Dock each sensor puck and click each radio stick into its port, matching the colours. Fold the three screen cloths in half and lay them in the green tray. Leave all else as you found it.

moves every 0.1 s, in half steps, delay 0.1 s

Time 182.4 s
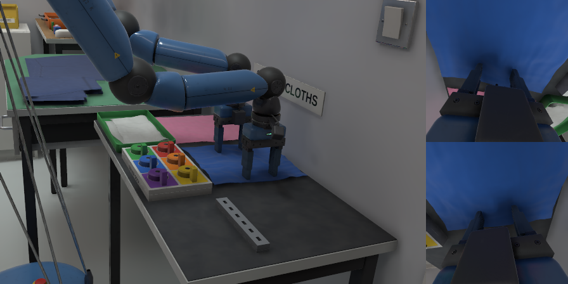C520 R536621518500600500592500539058e462560489 L519621559501600500408501461063e442544565

hold
R500508500
R500508500500500500493 L500508500500500500493
hold
hold
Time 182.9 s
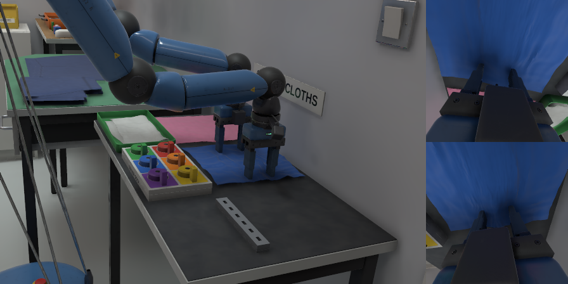C520 R536621518500600500592500539050e462560489 L519621559500600500408500461057e442544565

hold
hold
hold
R500508500502500501492 L499508502500500500492
hold
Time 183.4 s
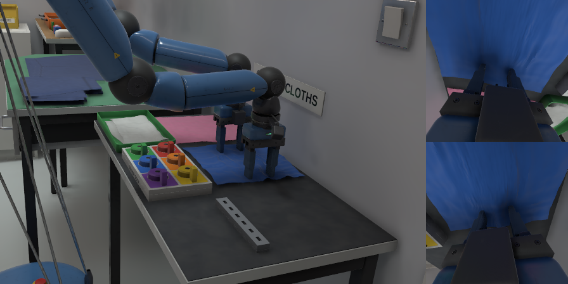C520 R536621518500600500592500539050e462560489 L519621559500600500408500461044e442544565

R500508500500500500500
hold
hold
hold
hold
